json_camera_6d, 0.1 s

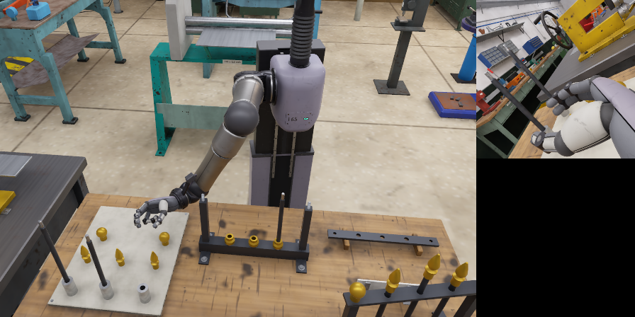R -245 176 1032, -16 60 -78, -99 -9 14, 34, tips 12 16 105, 20 63 105, 5 63 106, -8 34 55. Base. Camera 906, 0 -79 -61
{"arm": {"position": [-0.245, 0.176, 1.032], "rotation": [-0.016, -0.793, -0.609, -0.987, -0.085, 0.137], "gripper": 0.034, "thumb": [0.012, 0.016, 0.105], "index": [0.020, 0.063, 0.105], "middle": [0.005, 0.063, 0.106], "ring": [-0.008, 0.034, 0.055]}, "base": [0.000, 0.000, 0.000]}

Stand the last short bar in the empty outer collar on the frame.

{"arm": {"position": [-0.294, 0.212, 0.986], "rotation": [-0.007, -0.790, -0.614, -0.983, -0.107, 0.149], "gripper": 0.034, "thumb": [0.012, 0.017, 0.105], "index": [0.019, 0.063, 0.105], "middle": [0.005, 0.062, 0.106], "ring": [-0.008, 0.034, 0.055]}, "base": [0.000, 0.000, 0.000]}
